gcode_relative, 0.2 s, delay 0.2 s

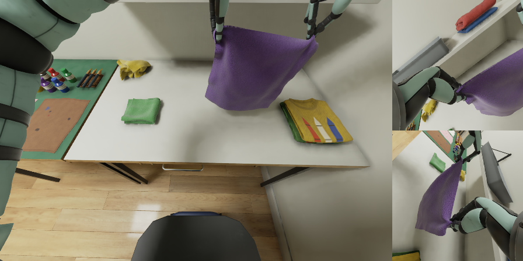R 578 -273 1088, 9 -19 -98, 55 83 -12, 0, tips 12 35 104, 19 40 105, 4 31 101. L 579 -55 1087, 10 -19 -98, -100 0 -10, 0, tips 11 -30 105, 18 -41 105, 3 -39 105. Base. Head 0 41. Camera 219 -1 1225, 54 0 -84, 0 -100 0

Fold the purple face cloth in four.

T1 G91 G1 X11.0 Y-1.7 Z0.2
T2 G91 G1 X11.1 Y-1.7 Z0.1
M100 (base) -11.8 1.0 0.0
